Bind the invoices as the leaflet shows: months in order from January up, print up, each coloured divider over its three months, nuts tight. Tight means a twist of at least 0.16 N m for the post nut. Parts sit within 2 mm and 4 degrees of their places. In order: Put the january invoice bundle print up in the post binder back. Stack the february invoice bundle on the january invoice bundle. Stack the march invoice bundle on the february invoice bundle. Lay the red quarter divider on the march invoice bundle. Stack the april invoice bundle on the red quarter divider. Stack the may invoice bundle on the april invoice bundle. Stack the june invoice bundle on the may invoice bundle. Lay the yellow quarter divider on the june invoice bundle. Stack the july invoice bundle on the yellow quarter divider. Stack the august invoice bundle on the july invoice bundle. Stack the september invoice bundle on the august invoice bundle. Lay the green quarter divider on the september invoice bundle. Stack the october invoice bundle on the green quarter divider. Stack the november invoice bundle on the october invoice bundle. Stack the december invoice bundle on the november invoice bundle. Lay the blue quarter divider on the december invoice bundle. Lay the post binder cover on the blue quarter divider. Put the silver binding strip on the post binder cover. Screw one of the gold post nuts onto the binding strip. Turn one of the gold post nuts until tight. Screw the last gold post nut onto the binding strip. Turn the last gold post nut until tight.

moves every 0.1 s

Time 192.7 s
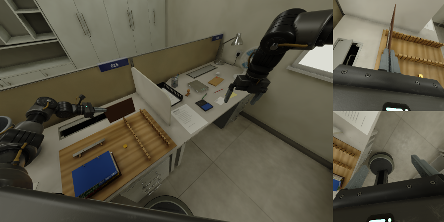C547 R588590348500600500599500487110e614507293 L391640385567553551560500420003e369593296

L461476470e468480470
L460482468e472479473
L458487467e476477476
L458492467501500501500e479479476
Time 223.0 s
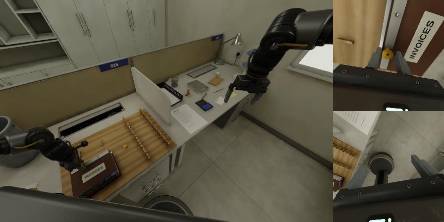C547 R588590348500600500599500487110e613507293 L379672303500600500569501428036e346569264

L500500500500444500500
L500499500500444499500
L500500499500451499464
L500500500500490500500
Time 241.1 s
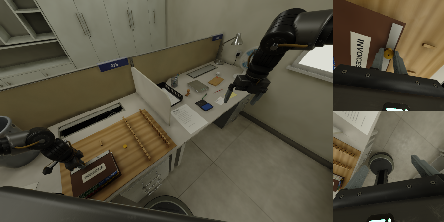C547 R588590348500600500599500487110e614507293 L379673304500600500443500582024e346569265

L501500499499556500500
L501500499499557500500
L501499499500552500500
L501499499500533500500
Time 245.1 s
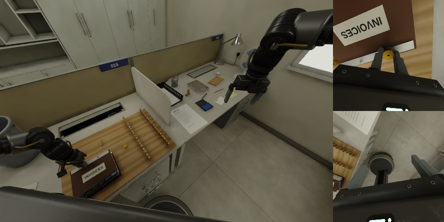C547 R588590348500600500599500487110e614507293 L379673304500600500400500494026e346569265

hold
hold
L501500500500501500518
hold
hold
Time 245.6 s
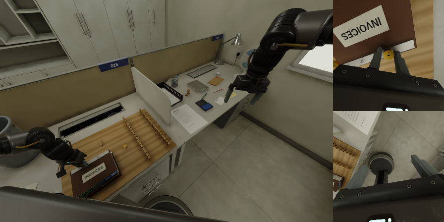C547 R588590348500600500599500487110e614507293 L379673303500600500400500495038e346569265

hold
hold
hold
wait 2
L500499500500488500500
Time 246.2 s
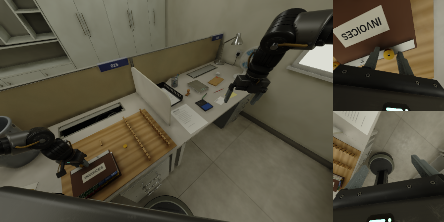C547 R588590348500600500599500487110e613507293 L379673303500600500400500494044e346569265

L500499500500465500500
L500500500500449500500
L500500500500445501500
L500500500500444501500e500498502
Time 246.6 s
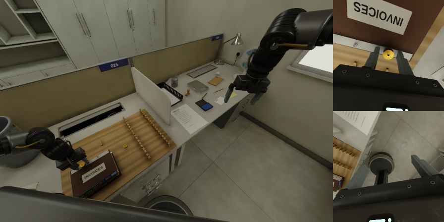C547 R588590348500600500599500487110e613507293 L379673304500600500431500428044e346569265

L500500500500445500500
L502494502500458500503
L505486503500480500500
L511481509500491500500
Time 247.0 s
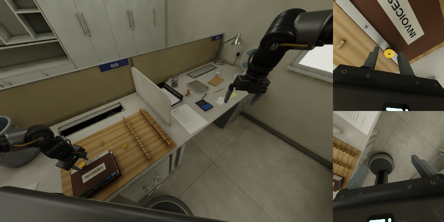C547 R588590348500600500599500487110e614507293 L380669305500600500473500404047e346568265

L519483515500490500500
L524488519500486500500
L525492521500484500500
L525496521500483500500
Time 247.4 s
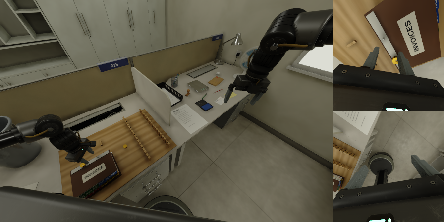C547 R588590348500600500599500487110e613507293 L390664313500600500494500400047e349573272

L525498521500482500500e515514528
L526499520500482500500e516508531
L525500520500482500500e516504531
L525502520499482500500e517503531
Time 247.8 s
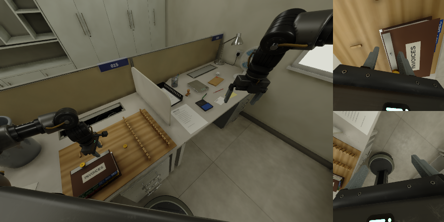C547 R588590348500600500599500487110e613507293 L401664322500600500522500402047e355578284

L525502521500482500500e519502531
L525503520500482500500e519501529
L524505520500482500500e520499529
L524507520500482500500e521498528
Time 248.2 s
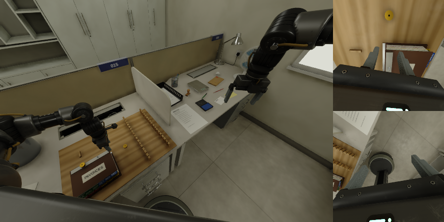C547 R588590348500600500599500487110e613507293 L412666331500600500547500412047e364578297

L524510519500482500500e522498527
L523513518500482500500e522499525
L521516517500483500500e522505521
L518519515500484500500e520511515
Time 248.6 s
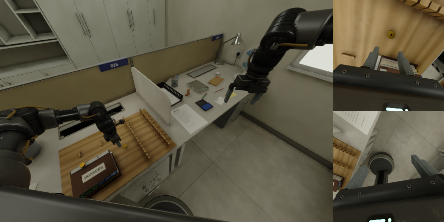C547 R588590348500600500599500487110e613507293 L421672338500600499569500427047e374578308

L514523511500484500500
L510524508501488500500
L507523505501494500500
L504517503
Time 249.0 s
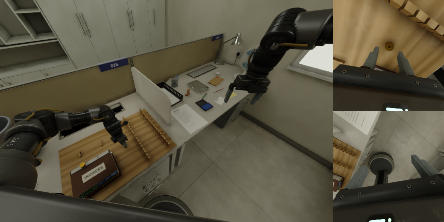C547 R588590348500600500599500487110e613507293 L426682341500600500579500438047e380585311

hold
hold
hold
hold
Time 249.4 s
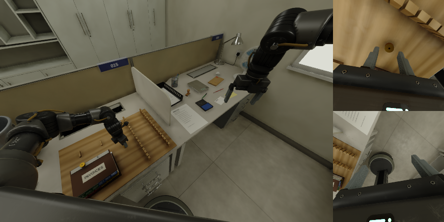C547 R588590348500600500599500487110e613507293 L426683342500600500579500438047e381586311

L501508500
L502517500
L501519499
L500515499
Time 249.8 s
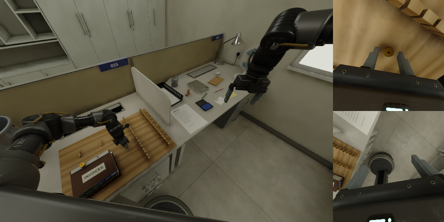C547 R588590348500600500599500487110e613507293 L426689342500600500579500438047e383589311

L500508500
L500503500
hold
L500499500500499500460
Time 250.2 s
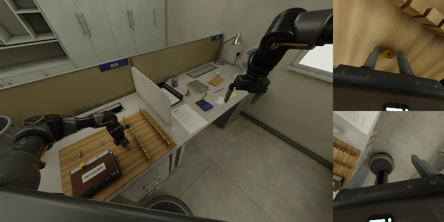C547 R588590348500600500599500487110e613507293 L426691342500600500578500438047e383590311

L500499500500499500460
L500500500500500500460
L500500500500501500460
L500500499500500500470
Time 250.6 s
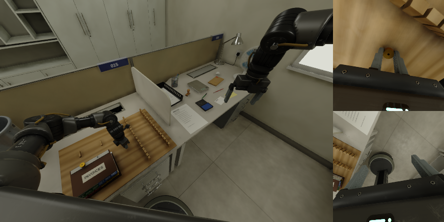C547 R588590348500600500599500487110e613507293 L426691342500600500579500438026e383590311

hold
hold
hold
L500498500
L500487500500499500500
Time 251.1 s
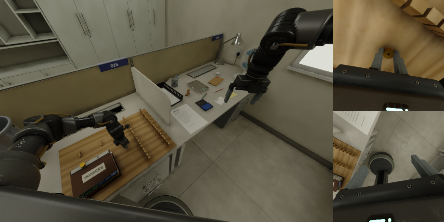C547 R588590348500600500599500487110e613507293 L426690341500600500579500439026e383590311

L499476500500496500500
L498471498500490500500
L497471497500485500500
L495472496500482500500e490483499
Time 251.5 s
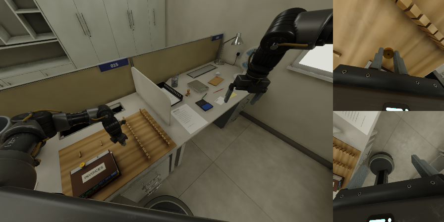C547 R588590348500600500599500487110e613507293 L425678341500600501588500453026e379585310

L493475494499481500500e489480499
L491477493499481500500e488481497
L489478491500481500500e487479496
L486481488500481500500e485479493
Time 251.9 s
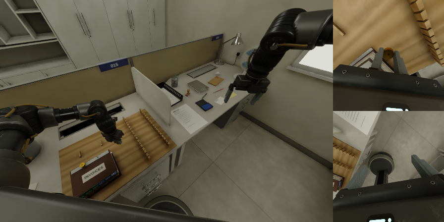C547 R588590348500600500599500487110e613507293 L421668337500600501598500480026e374577309

L483485486500482500500e483485488
L481489485500482500500
L481494484499481500500
L480497483499481500500
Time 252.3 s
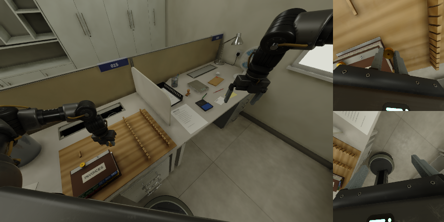C547 R588590348500600500599500487110e613507293 L413664331500600500600500508026e366572303

L480499483500482500500
L479500483500481500500
L479500483500481500500
L479501483500481500500
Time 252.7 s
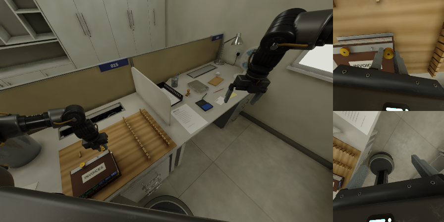C547 R588590348500600500599500487110e613507293 L403664323500600500593500536026e359570294

L479502483500482500500
L479504483500486500500
L479505483500491500500
L487506489500496500500
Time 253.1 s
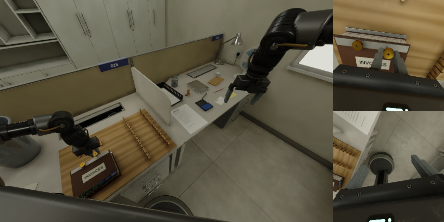C547 R588590348500600500599500487110e614507293 L395666316500600500585500553026e353569284

L496507496
L500505500
hold
hold
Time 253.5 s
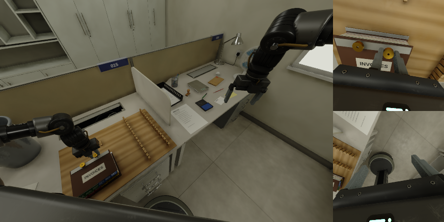C547 R588590348500600500599500487110e613507292 L394668316500600500585500553026e353569283

hold
L500503499
L501506499
L501507499
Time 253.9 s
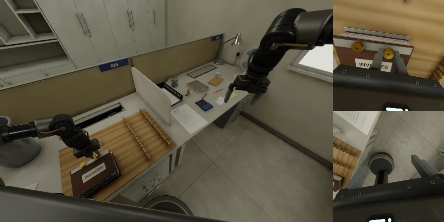C547 R588590348500600500599500487110e614507293 L395669316500600500585500553026e353570283

L500507500
L500507500
L500506499
hold
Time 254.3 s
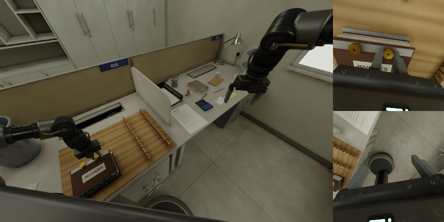C547 R588590348500600500599500487110e613507293 L394672316500600500585500553026e353571284

hold
hold
L500501500500522500500
L500501500500545500500
L500501500500555500500
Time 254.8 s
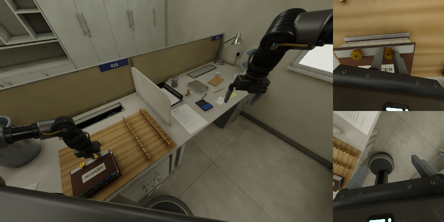C547 R588590348500600500599500487110e613507293 L395672316500600500597500523026e353571284

L500501500500556500500
L500501500500556500500
L500501500500556500500e500496502
L500501500500556500500
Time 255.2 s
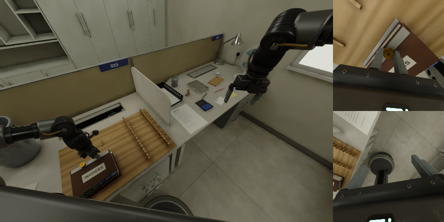C547 R588590348500600500599500487110e613507293 L395672316500600500588500453026e353570284

L500501500500556500500
L500501500500555500500
L500501500500556500500
L500501500500556500500
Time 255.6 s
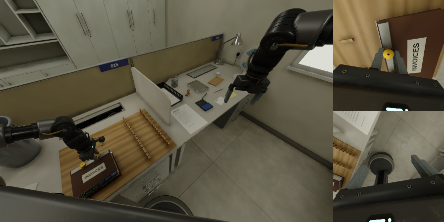C547 R588590348500600500599500487110e613507293 L395672316500600500514500401026e353570284

L499501500500555500500e501496503
L499501500500555500500
L500501500500555501500
L500501500500556501500
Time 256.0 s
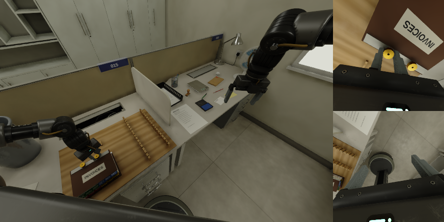C547 R587591348500600500599500487110e613507293 L394672316500600500438500422026e353569285

L500501500500556500500
L500501500500556500500
L500501500500556500500
L500501500500555500500
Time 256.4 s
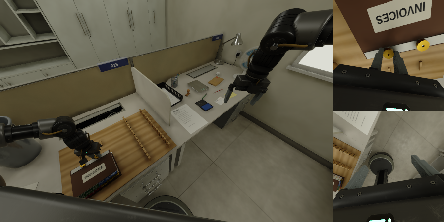C547 R588590348500600500599500487110e613507293 L395672316500600500400500494026e354569285

L500501500500556500500e502497504
L500501500500556500500
L500501500500555500500
L500501500500555500500
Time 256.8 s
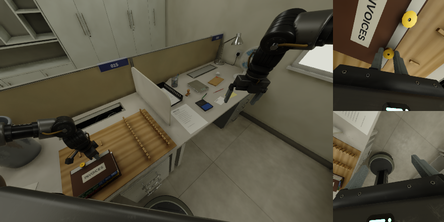C547 R588590348500600500599500487110e613507293 L395672316500600500428500569026e354568286

L500501500500555500500
L500501500500555500500
L500501500500555500500e502497504
L500501500500555500500
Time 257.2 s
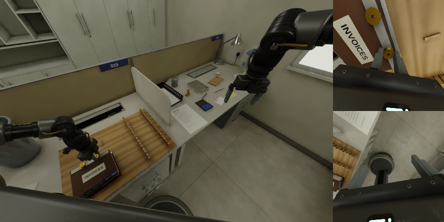C547 R588590348500600500599500487110e613507293 L395672316500600500502500600026e354567286

L500501500500551500500
L500501500500533500500
hold
hold
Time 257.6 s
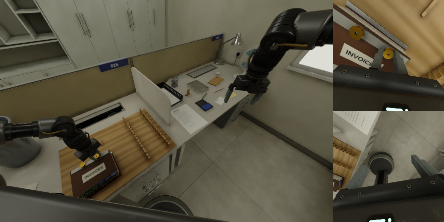C547 R588590348500600500599500487110e613507293 L395672316500600500550500587026e354567287

hold
L500501500500477500510
L500501500500453500500
L500501500500444500500
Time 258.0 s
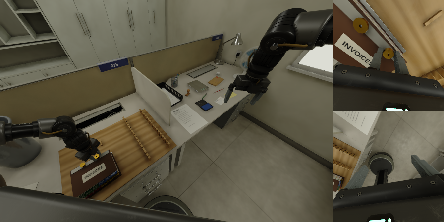C547 R588590348500600500599500487110e613507293 L395672316500600500519500598036e354567286

L499501500500444500500
L500500500500443500500e501500501
L500500499500443500500
L501499500500444500500
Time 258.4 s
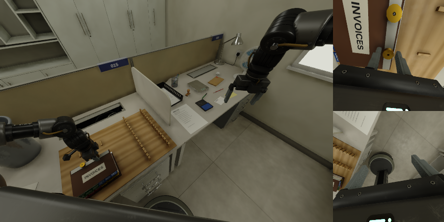C547 R588590348500600500599500487110e613507293 L395672316500600500439500579036e354568286

L500500500500444501500
L500500500500445501500
L500500500500444500500
L500500500500444500500e500498501
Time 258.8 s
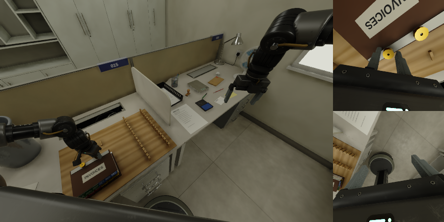C547 R588590348500600500599500487110e613507293 L395672316500600500400500508036e354569285

L500500499500444500500
L500499500500445500500
L500500500500444500500
L500500500500444500500
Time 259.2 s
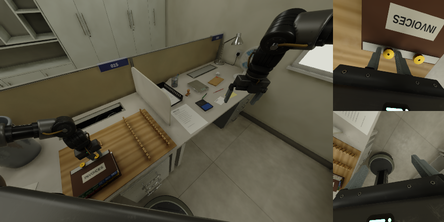C547 R588590348500600500599500487110e613507293 L394672316500600500420500440036e354569285

L500500500500444500500
L500500499500444500500
L500500500500444500500
L501500500500444500500e501499502
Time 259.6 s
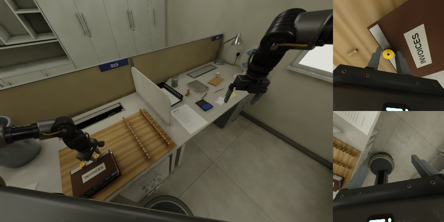C547 R588590348500600500599500487110e613507293 L394672316500600500502500400036e353570284

L500500500500443500500
L500499500500444500500
L500500499499444500500
L500500500500444500500
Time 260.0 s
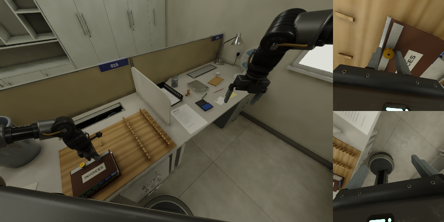C547 R588590348500600500599500487110e613507293 L394672316500600500576500435036e353571284

L500500500500452500464
L500500499500490500500
L501500500500532500500
L500500500500552500500e501497503
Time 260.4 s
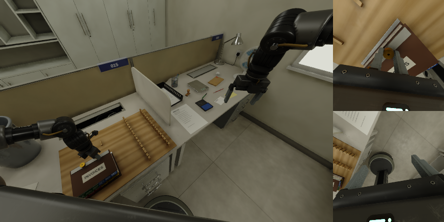C547 R588590348500600500599500487110e613507293 L394672316500600500591500458026e353571284

L500500500500557500500
L500500500500556500500
L500500500500555500500
L500500500500555500500
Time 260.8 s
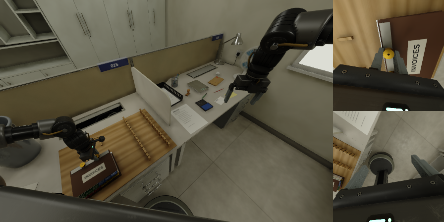C547 R588590348500600500599500487110e613507293 L394672316500600500519500402026e354570284

L500500500500556500500
L500500500500557500500e501496503
L500500500500555500500
L500500499500555500500
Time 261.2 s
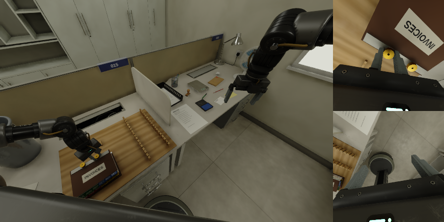C547 R588590348500600500599500487110e613507293 L394673316500600500440500420026e354569285

L500500499500556500500
L500500499500556500500
L500500499500556500500
L500500499500555500500e501496503
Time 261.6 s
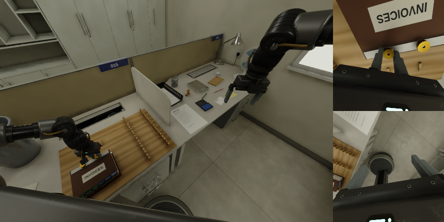C547 R588591348500600500599500487110e613507293 L395673316500600500400500491026e354569285

L500500499500556500500
L499500499500556500500
L499499499500555500500
L499499499500556500500
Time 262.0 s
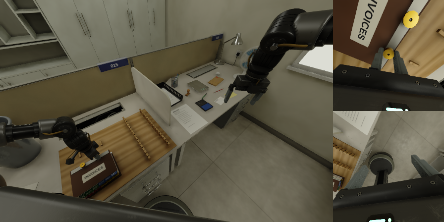C547 R588591348500600500599500487110e613507293 L395673316500600500426500568026e354568286

L499499499500557500500
L499499499500555500500
L499499499500556500500e501496503
L499499500500555500500
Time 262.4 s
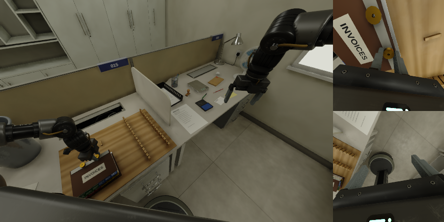C547 R588590348500600500599500487110e613507293 L395673316500600500501500600026e354567286

L499499500500553501500
L499499500500532501500
L499499500500512500500
hold
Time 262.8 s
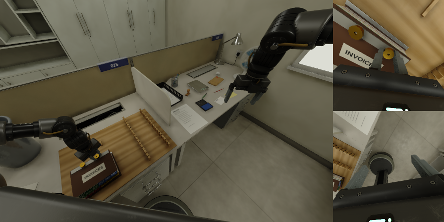C547 R588590348500600500599500487110e613507293 L395672316500600500550500587026e354567287

hold
L499499500500476500510
L499499500500453500500
L499499500500444500500
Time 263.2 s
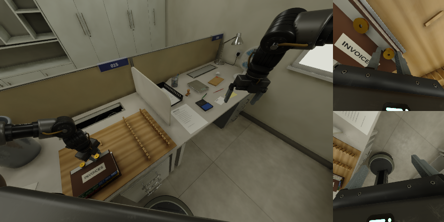C547 R588590348500600500599500487110e613507293 L395672316500600500518500598036e354567286

L500500500500444500500e501500501
L500500500500444501500
L501500501500444500500
L500500500500444500500
